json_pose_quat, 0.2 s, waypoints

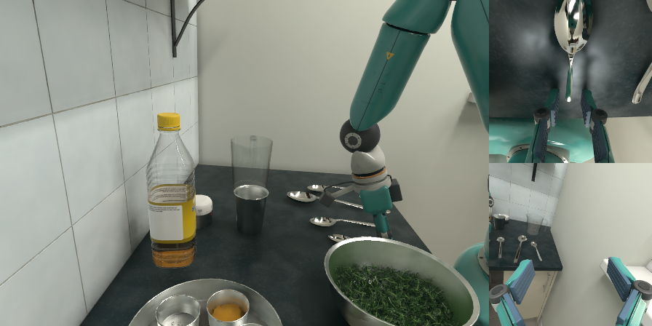R 419 -78 1173, 34 94 -7, 88 -29 37, 96. L 165 347 860, -6 -36 -93, 99 -16 0, 30. Camera -408 593 1213, 94 8 -33, 10 -99 3
{"right": {"position": [0.419, -0.078, 1.173], "rotation": [0.280, -0.510, -0.524, -0.622], "gripper": 0.096}, "left": {"position": [0.165, 0.347, 0.860], "rotation": [0.118, 0.748, 0.638, -0.140], "gripper": 0.030}}

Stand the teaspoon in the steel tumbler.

{"left": {"position": [0.166, 0.347, 0.855]}}
